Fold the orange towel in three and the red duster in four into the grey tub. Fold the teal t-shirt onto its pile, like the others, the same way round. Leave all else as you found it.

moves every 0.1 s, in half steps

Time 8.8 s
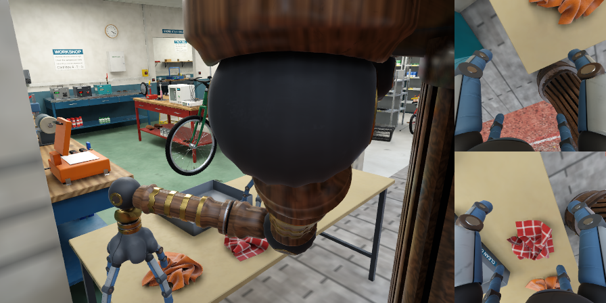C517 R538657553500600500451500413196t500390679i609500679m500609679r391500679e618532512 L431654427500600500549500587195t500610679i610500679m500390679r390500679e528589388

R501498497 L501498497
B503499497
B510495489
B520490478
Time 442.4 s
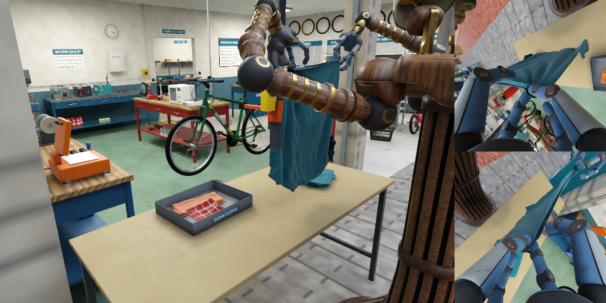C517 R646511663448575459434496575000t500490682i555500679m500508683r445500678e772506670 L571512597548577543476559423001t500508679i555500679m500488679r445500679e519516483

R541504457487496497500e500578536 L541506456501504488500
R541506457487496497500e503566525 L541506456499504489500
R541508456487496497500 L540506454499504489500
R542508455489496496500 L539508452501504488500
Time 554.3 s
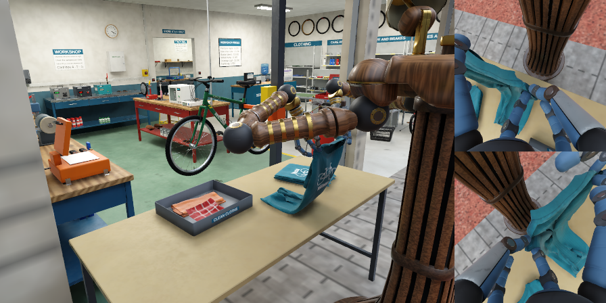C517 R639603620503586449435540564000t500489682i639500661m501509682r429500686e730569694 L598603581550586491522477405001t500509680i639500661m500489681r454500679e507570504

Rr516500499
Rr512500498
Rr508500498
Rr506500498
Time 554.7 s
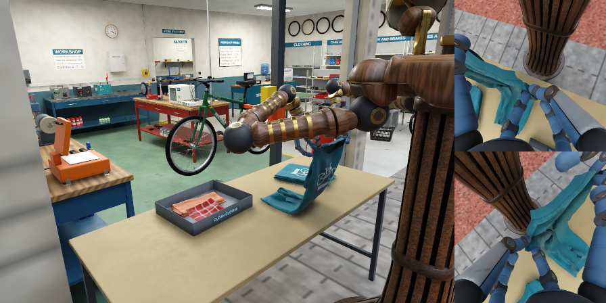C517 R639603620503586449435540564000t500489682i639500661m501509682r446500684e730569694 L598603581550586491522477405001t500509680i639500661m500489681r454500679e507570504

Rr505500497
Rr505500497
Rr505500497
Rr504500498
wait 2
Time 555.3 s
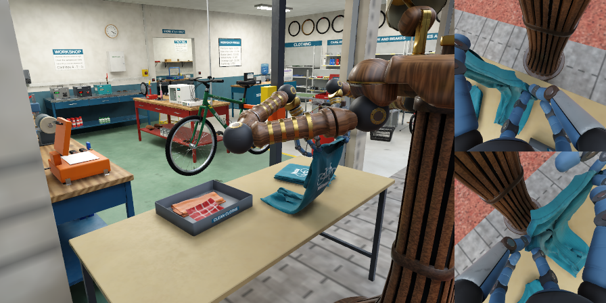C517 R639603620503586449435540564000t500489682i639500661m501509682r455500679e730569694 L598603581550586491522477405001t500509680i639500661m500489681r454500679e507570504

hold
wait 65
R495512504 L495510504
R490524512 L490524512498502501500
R484536517e495518498 L486536518496502502500
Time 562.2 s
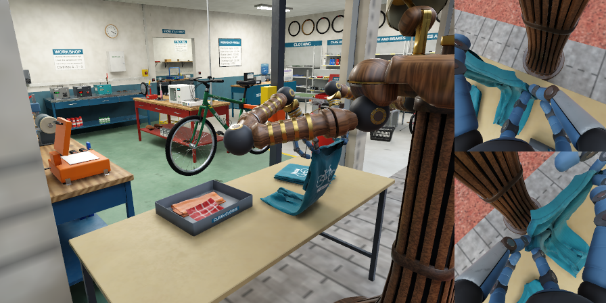C517 R637607622503586449435540564000t500489682i639500661m501509682r455500679e730571693 L596607583549586489521476405001t500509680i639500661m500489681r454500679e507571505

R480544523e492520497 L483542524496500502500
R479546526500498500500e489524496 L479544526497500504500
R477542527e487522497 L477542527497500504500
R476540528 L477540527497502504500
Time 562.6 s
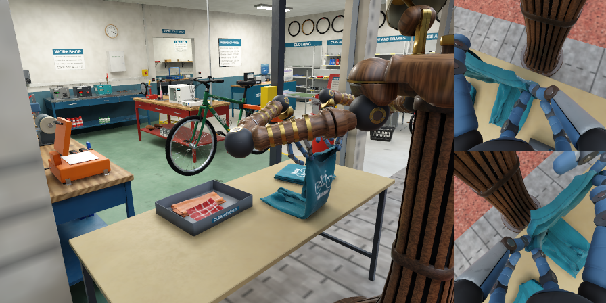C517 R632617628503586448434541563000t500489682i639500661m501509682r455500679e728576693 L591617589548587486521473406001t500509680i639500661m500489681r454500679e508575508

R476540528 L477540529498502505500
R473538531500500500500 L474538533498502505500
R474536533 L474536533495504504500
R472534534 L473534536495504504500
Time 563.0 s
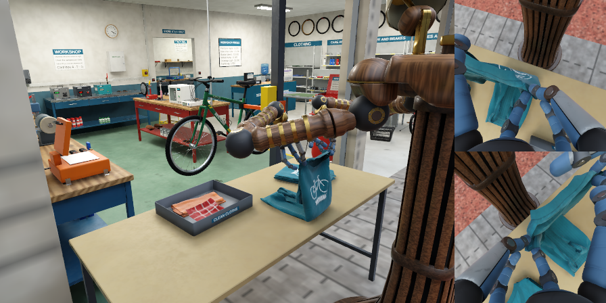C517 R626626636504585448434542563000t500489682i639500661m501509682r455500679e725580692 L585626597545587482519471406001t500509681i639500661m500489681r454500679e509577515

R470534535 L473534536496504506500e502498537
R469534533500500500500 L472534534496504506500e503496538
R471534532 L472532534496504506500e506502539
R471534532502500499500 L470534535497504504500e507504537
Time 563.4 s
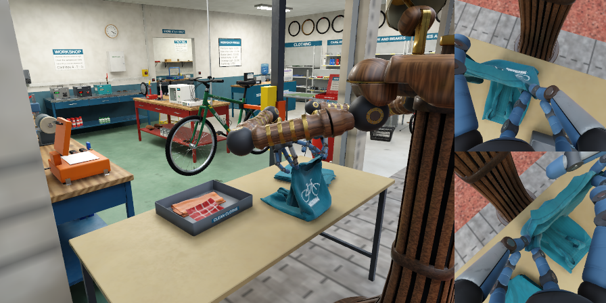C517 R619634644504585447435542563000t500489682i639500661m501509682r455500679e720584692 L578634605542588478517468407001t500509681i639500661m500489681r454500679e510577523

R471534532 L472536534497504504500e508502539
R469536533500500500500 L472536534495504504500
R469536533499500498500 L472534534495504504500
R471536532e464506500 L472534534497504504500
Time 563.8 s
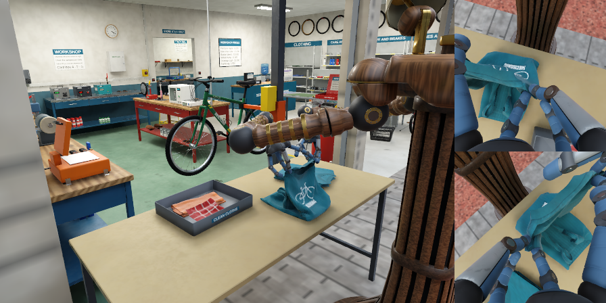C517 R612642652506584447435544562000t500489682i639500661m501509682r455500679e713586692 L572642613539588473515465407001t500509681i639500661m500489681r454500679e512578531

R470534530e464504500 L472536534498504505500
R471534532500500500500e463508498 L474536533498506505500
R471536532e462510496 L473534531495506504500
R471536532e462510496 L471536532495504504500
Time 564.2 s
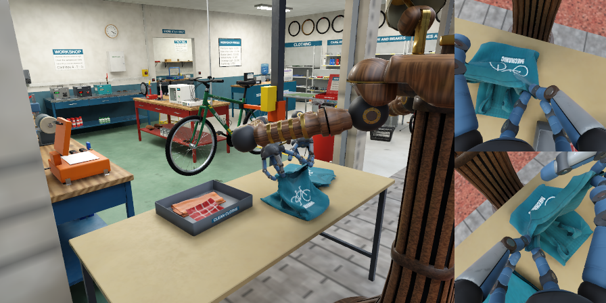C517 R605651659506584446435545562000t500489682i639500661m501509682r455500679e706588691 L565650621536588468512462408001t500509681i639500661m500489681r454500679e515579540

R470536530500500500500e460510495 L472538534497504504500
R472536529e457510494 L474536533497504504500
R473538531502500499500e456508493 L473536531495504504500
R473538531501500497500e454506492 L473536531495506504500
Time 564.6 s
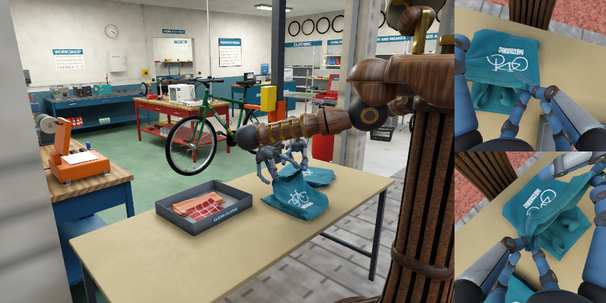C517 R599659667507583445435546561000t500489682i639500661m501509682r455500679e698590690 L559659628533587464509459409001t500509681i639500661m500489681r454500679e519581550

R472538529 L473538531497506504500
R472538529500500500500 L473538531498506505500
R472538529500500500500 L473538531496504506500
R472538529 L476538532495504504500
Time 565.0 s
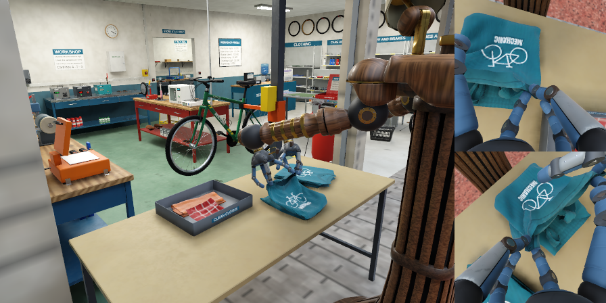C517 R592668674508583444436547560000t500489682i639500661m501509682r455500679e688592688 L552668636530587460507456411001t500509681i639500661m500489680r454500679e525583560

R472538529500500500500 L477540529495506504500
R474540528499500498500 L477542529497506504500e545508560
R475540526 L477542529497504504500e550508560
R477538522502500499500 L477538525e551512558
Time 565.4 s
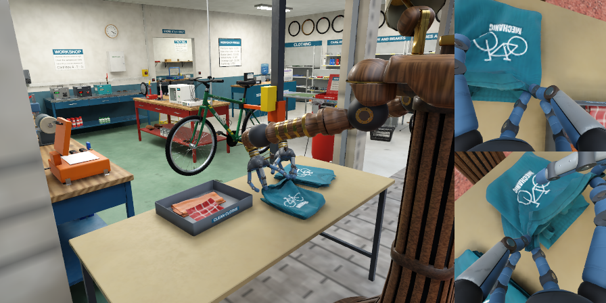C517 R586678681510581443436549560000t500489682i639500661m501509682r455500679e676594684 L546678643527585456505453412001t500509681i639500661m500489680r454500679e534585572

R481534520502500499500 L481534520498502501500
R486526516 L487526515
R489518510 L493518508499502503500
R495508503 L495508503
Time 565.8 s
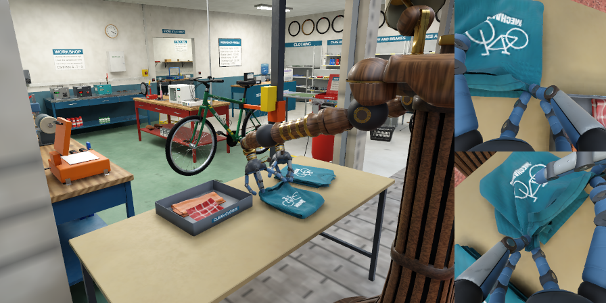C517 R583683684510581443437549560000t500489682i639500661m501509682r455500679e667595680 L543683646527585454504451413001t500510681i639500661m500489680r454500679e543588581

hold
hold
hold
hold
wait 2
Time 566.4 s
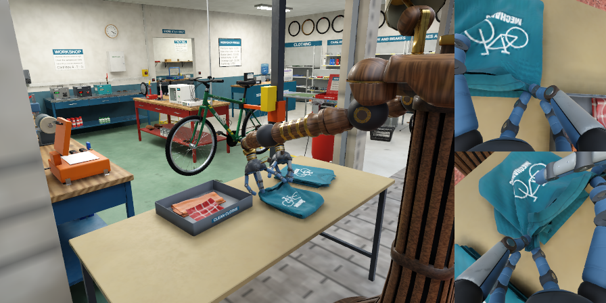C517 R583683684510582443437549560000t500489682i639500661m501509682r455500679e667595680 L543683646526585454504452413001t500510681i639500661m500489680r454500679e543588581

L502496495
hold
L502496495
hold
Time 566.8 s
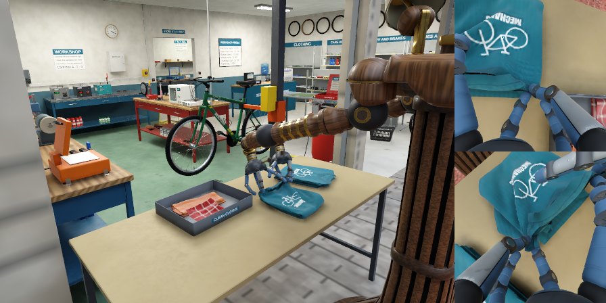C517 R583683684510582443437549560000t500489682i639500661m501509682r455500679e667595680 L543683646526585454504452413001t500510681i639500661m500489680r454500679e543587581

hold
hold
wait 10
R510484488 L507484488503500501500
R522468480 L514468480
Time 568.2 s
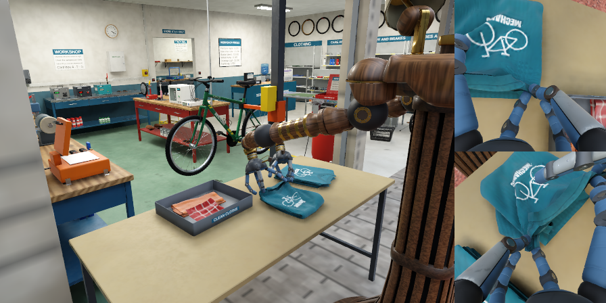C517 R584681683510582444437549560000t500489682i639500661m501509682r455500679e669595681 L544681645526586455504452412001t500510681i639500661m500489680r454500679e541587579

R531454472e545490523 L521454470504498500500
R536446464e553484525 L528446462504496498500e452482452
R537442462501500502500 L528444457504496498500e456480450
R536442460 L529446459505496497500e461484452
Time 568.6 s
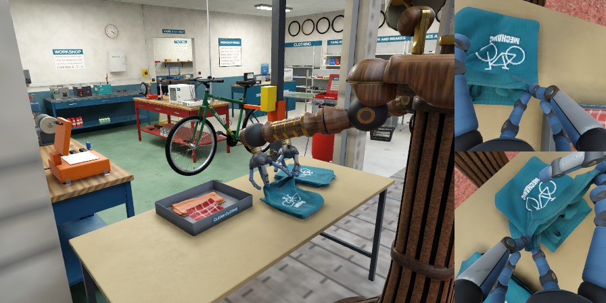C517 R592670676509583445436547561000t500489682i639500661m501509682r455500679e684592687 L550670637526587459506456411001t500510681i639500661m500489680r454500679e529583566

R537446457500500500500 L532448460506496495500
R539448456501500502500 L533448459506494495500
R539448456 L533448457506494495500
R541448456499500503500 L534450456506494495500
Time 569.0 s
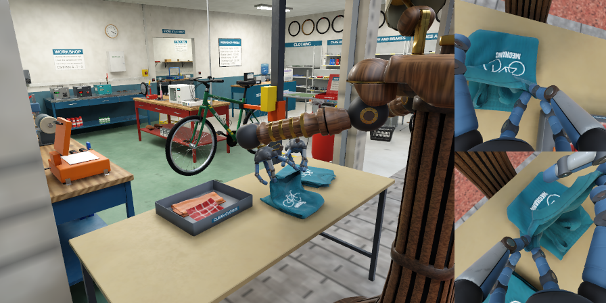C517 R600659666507584446436545562000t500489682i639500661m501509682r455500679e697590690 L557659629530589465509461408001t500510681i639500661m500489680r455500679e520580552

R540448454e544488507 L534450456506494495500e477492453
R540450454500500500500 L534450456505494493500e479492452
R538450455501500502500 L536452456505494493500e482494453
R538450455 L537452453506494495500
